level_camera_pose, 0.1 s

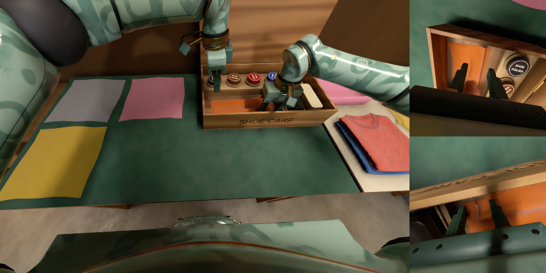R 245 407 344, 0 100 -1, -100 0 -5, 44. L 40 310 384, 10 99 -1, -2 1 100, 39. Base. Head -3 60. Camera 1198, 0 87 50, 100 0 0
R561602336500600499400500495044 L510578346510599499498501600039 B500500500 E500500

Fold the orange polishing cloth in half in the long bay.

R561600336
